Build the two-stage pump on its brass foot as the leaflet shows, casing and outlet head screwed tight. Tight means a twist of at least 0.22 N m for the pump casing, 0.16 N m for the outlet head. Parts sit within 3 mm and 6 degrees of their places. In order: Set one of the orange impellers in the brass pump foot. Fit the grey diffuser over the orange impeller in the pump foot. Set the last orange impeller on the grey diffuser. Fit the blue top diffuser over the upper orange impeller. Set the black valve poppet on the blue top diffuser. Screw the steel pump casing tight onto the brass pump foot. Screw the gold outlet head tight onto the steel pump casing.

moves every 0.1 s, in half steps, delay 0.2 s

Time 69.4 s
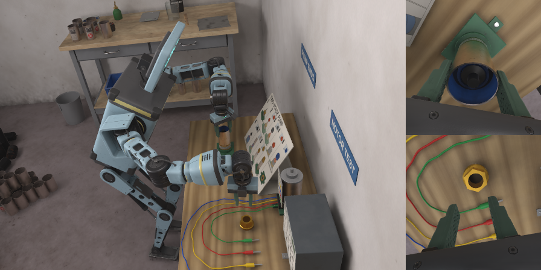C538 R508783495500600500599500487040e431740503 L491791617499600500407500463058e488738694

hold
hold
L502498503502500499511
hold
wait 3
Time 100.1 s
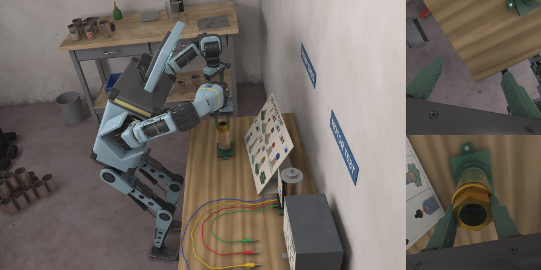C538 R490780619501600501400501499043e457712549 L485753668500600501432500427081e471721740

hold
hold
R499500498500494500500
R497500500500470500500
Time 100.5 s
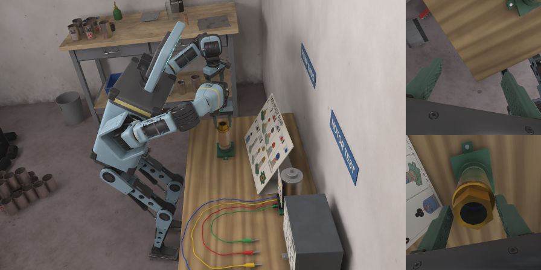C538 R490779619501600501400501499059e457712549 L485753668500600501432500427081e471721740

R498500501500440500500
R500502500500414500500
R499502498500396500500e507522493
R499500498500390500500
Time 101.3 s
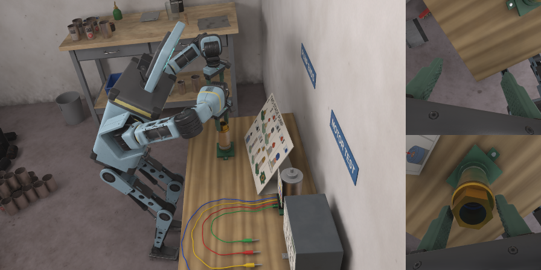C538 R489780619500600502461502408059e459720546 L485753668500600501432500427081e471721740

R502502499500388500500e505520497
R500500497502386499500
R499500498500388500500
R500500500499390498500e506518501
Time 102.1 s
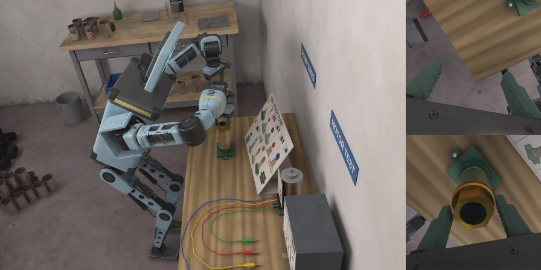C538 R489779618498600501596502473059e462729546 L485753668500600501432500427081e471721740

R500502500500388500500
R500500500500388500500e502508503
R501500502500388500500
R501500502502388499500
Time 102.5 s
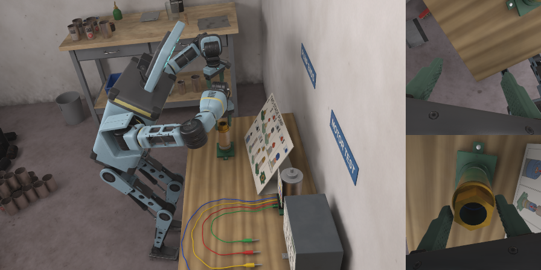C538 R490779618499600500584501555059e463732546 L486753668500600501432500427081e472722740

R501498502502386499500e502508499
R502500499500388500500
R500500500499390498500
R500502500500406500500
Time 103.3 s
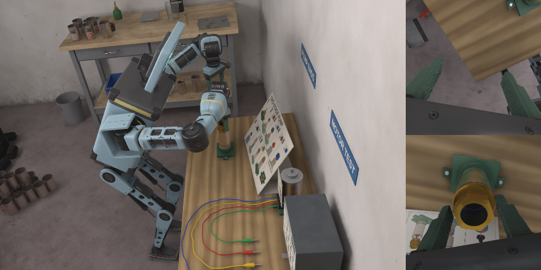C538 R490779619501600500451501587059e463736546 L486753668500600501432500427081e471721740

hold
R500500500500500500460
R500500500500500500460
R500500500500500500460
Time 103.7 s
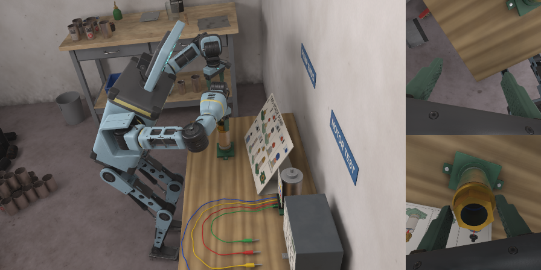C538 R490779619501600501449500586056e463736546 L485753668500600501432500427081e471721740

R502500499498500501460
R502500499498506501490
R502500499500532500490
R502500499500562500490
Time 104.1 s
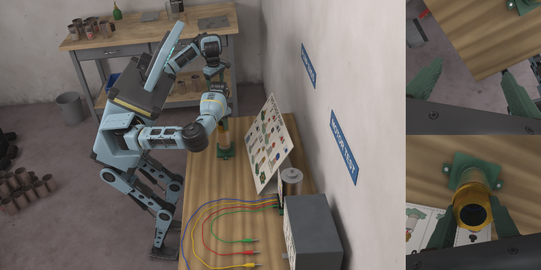C538 R490779619501600501450500587043e463736546 L485753668500600501432500427081e471721740

R500500497498588501500e500488503
R500500497498604501500
R500500497498612501500
R500500497498612501500e498486501
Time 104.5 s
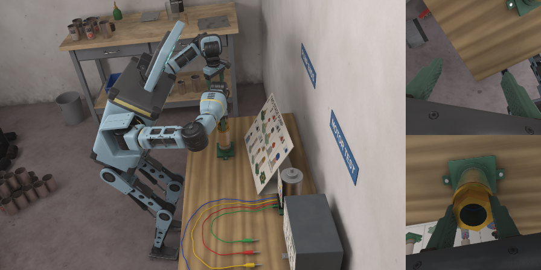C538 R490780619501600500509500600043e463735546 L485753669500600501432500427081e471721740

R500500497498612501500
R499500498500612503500e497484500 Le499500498
R499500498500612503500
R499500498500612503500
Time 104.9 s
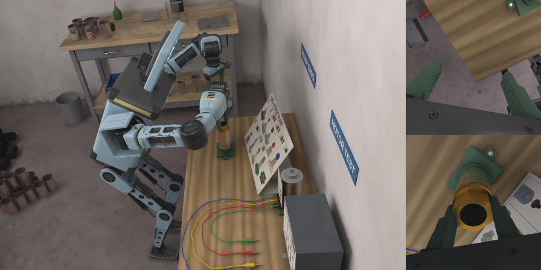C538 R490780619500600500581500559043e463732546 L485753669500600501432500427081e471721740

R499500498500612503500e496486498
R499500498501614502500
R499500498501612502500e495484496
R497500500501612502500
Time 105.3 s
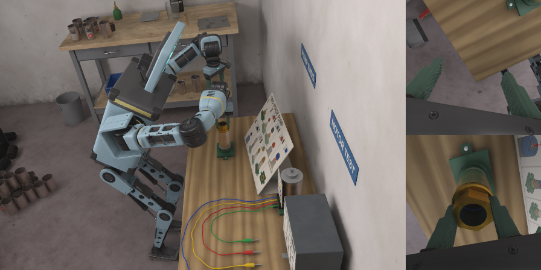C538 R490780619500600500597500478043e462729546 L485753669500600501432500427081e471721740

R497500500501612502500e494480499
R497500500501612502500
R498498501501612502500e492480496
R498498501503612500500
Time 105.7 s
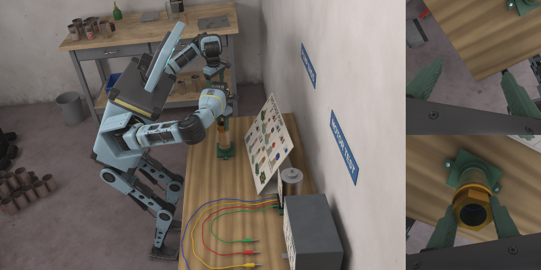C538 R490780619500600501547501412043e461725546 L486753669500600501432500427081e471721740

R498498501503612500500e492478499
R498498501503610500500
R498498501503612500500
R500498503503612500500e492476503
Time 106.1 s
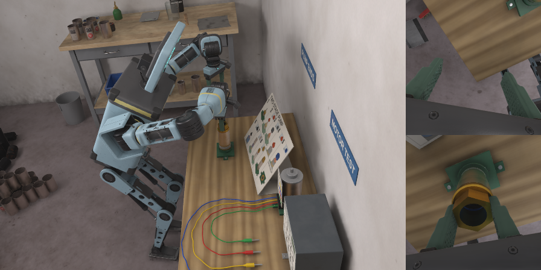C538 R490780619500600501465501406043e459720546 L486753669500600501432500427081e471721740

R500498503502612499500
R500498503502610499500e489470505
R501498502502594499500
R501498502502576499500
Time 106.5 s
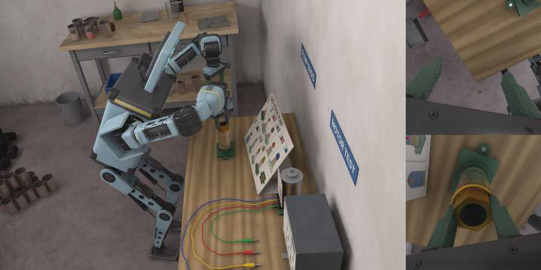C538 R490780619500600501407501464043e458715548 L486753668500600501432500427081e471721740

R501498502502544499500
hold
hold
hold
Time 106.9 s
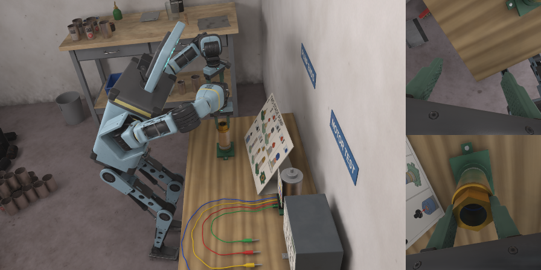C538 R490780619501600501400501499043e457713549 L485753668500600501432500427081e471721740

R501498502502500499516
hold
hold
hold
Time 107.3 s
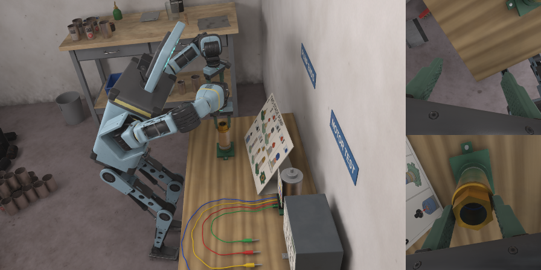C538 R490780619501600501400501499059e457713549 L485753668500600501432500427081e471721740

R499500498500482500500
R497500500500454500500
R500502500500424500500e504512495
R500500500500402500500
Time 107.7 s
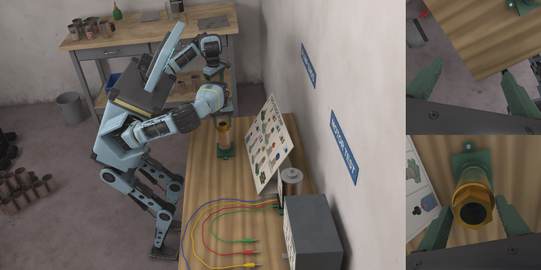C538 R490780619501600501401501483059e457714548 L485753668500600501432500427081e471721740

R499500498500392500500
R499502498500388500500
R499502498500386500500e507522495
R500500500502386499500
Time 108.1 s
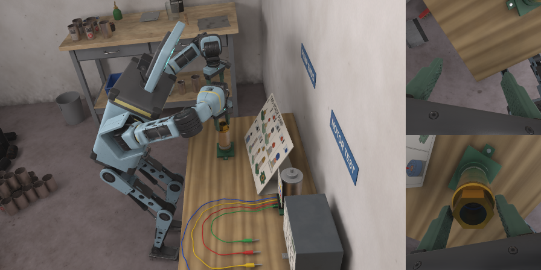C538 R489780619500600502443501418059e459720546 L485753668500600501432500427081e471721740

R500498500502388499500
R499500498499388498500e506520498
R499502498499386498500
R500502500500386500500e506518501
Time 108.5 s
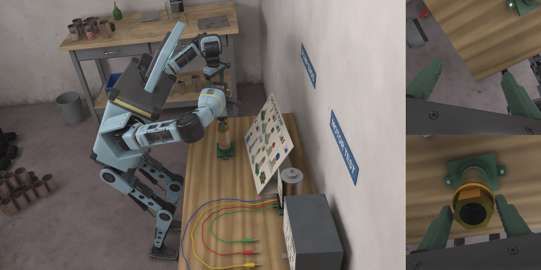C538 R489780618499600502525502403059e460724545 L485753668500600501432500427081e471721740

R502500499500388500500
R502500499500388500500e505514504
R500500500500396500500
R500500500500412500500
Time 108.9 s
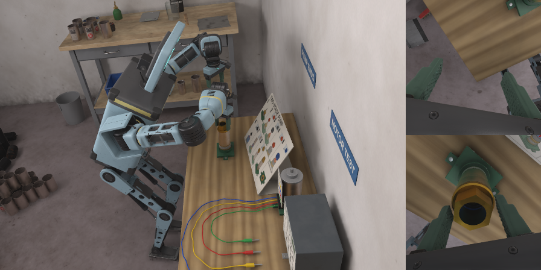C538 R490780618499600501590502456059e462728545 L485753668500600501432500427081e471721740

R500500500500440500500
R500500500500474500500
hold
hold
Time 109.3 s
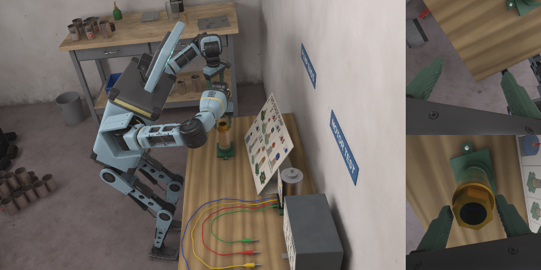C538 R489780618499600500600501501059e462731546 L485753668500600501432500427081e471721740

R500500500500500500460
R500500500500500500460
R500500500500500500460
R500500500500500500490
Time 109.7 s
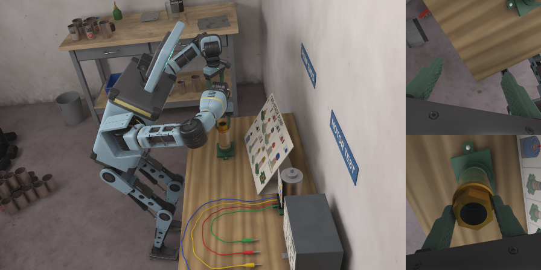C538 R490780618499600500600501501043e462731546 L486753668500600501432500427081e471721740

R500500500500506500490
R500500500500528500490e497490500
R500500500500554500500
R498500501500578500500
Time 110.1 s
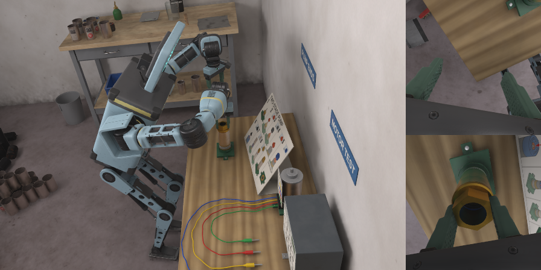C538 R490780618499600501600501492043e462730546 L485753668500600501432500427081e471721740

R498500501500594500500e496486498
R498500501500602500500
R500500500500602500500e496482501
R500500500501602502500
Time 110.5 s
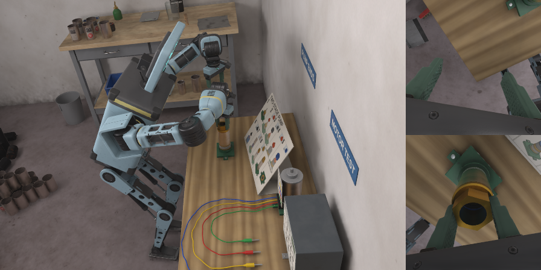C538 R489780618499600501573501432043e461727545 L485753668500600501432500427081e471721740

R500500500501602502500e494478502
R500500500501602502500
R500500500501602502500
R500500500501602502500e495482503
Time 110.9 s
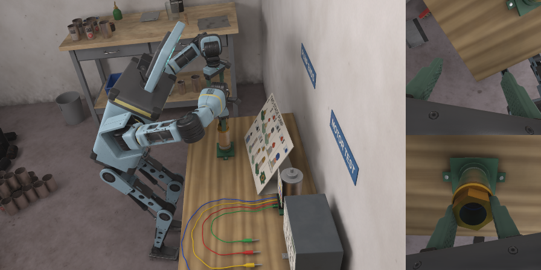C538 R489780619500600502505502400043e460723546 L485753669500600501432500427081e471721740

R500500500501602502500
R500500500501602502500
R500500500501600502500e492478503
R500500500501590502500
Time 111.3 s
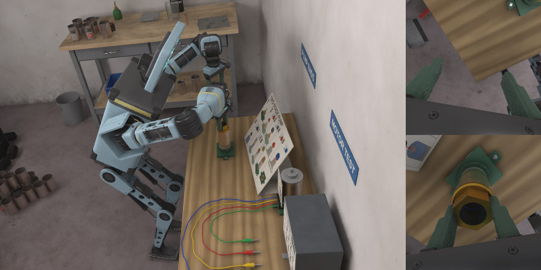C538 R489780619501600501434502425043e459719547 L485753669500600501432500427081e471721740

R500500500501574502500
R500500500503554500500
R500500500502538499500
R500500500500522500500
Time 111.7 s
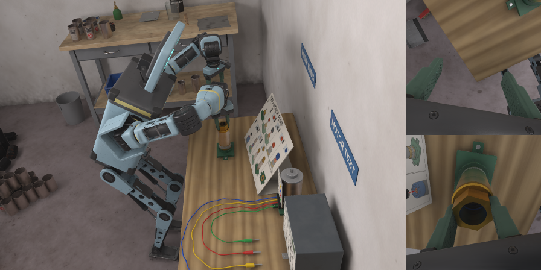C538 R490780619501600501404501471043e458715548 L486753668500600501432500427081e471721740

hold
hold
R499500498502508499525
hold
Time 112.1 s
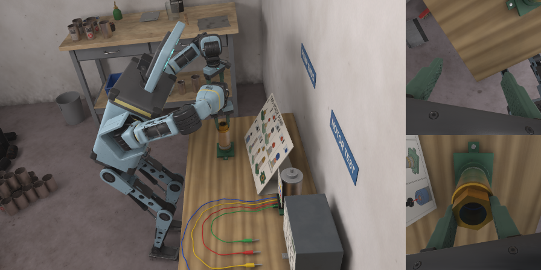C538 R490780619501600501403501477043e458715548 L486753668500600501432500427081e471721740

R502498499
hold
R501498502
R500484500e494486502
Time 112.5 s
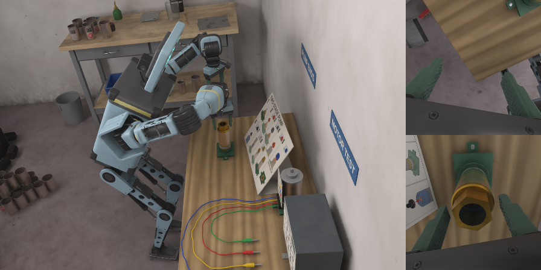C538 R490780619501600501402501480068e458715547 L485753668500600501432500427081e471721740

R496466498
R483450493500496500500
R464440484500490500500
R440450473500486500500
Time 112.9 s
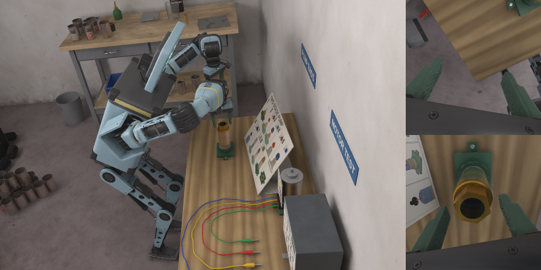C538 R488773618501600501402502479068e455711547 L486753669500600501432500427081e471721740

R423470466500484500500
R419484464501484502500e463482447
R423492466498486501500
R436496471498488501500
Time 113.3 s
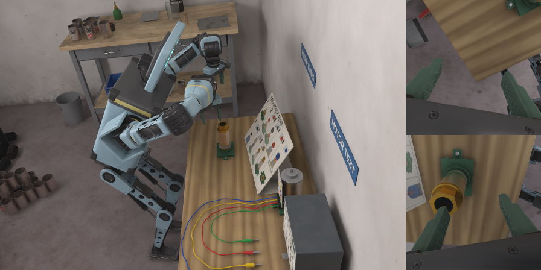C538 R473765611501600502405502468068e448706536 L485753668500600501432500427081e471721740

R452498480501492502500
R475500488501496502500
hold
hold
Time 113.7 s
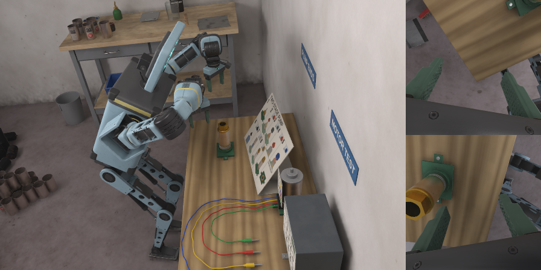C538 R462765606501600502407502462068e443705530 L485753668500600501432500427081e471721740

hold
hold
hold
hold
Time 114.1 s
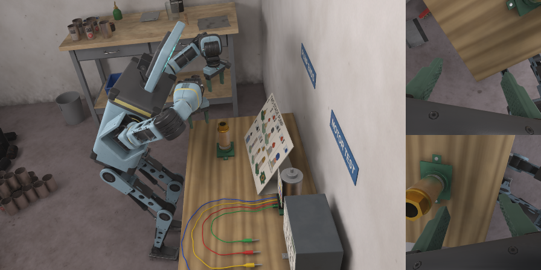C538 R462765606501600502407501462068e444705530 L485753668500600501432500427081e471721740

hold
hold
hold
hold
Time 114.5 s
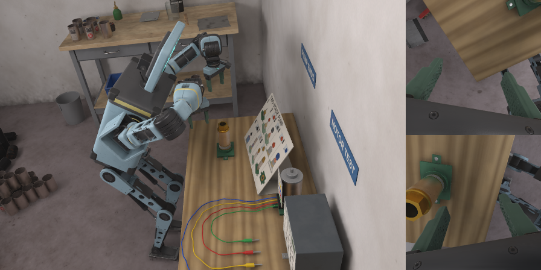C538 R462765606501600502407501462068e444706530 L485753668500600501432500427081e471721740

hold
hold
hold
hold
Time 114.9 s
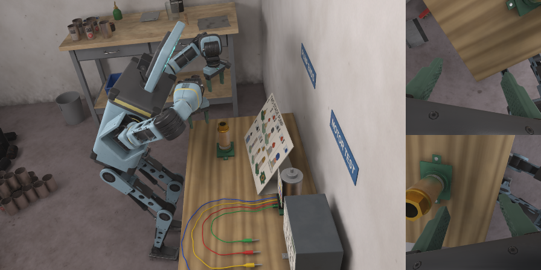C538 R462765606501600502407501462068e444706530 L485753668500600501432500427081e471721740

done
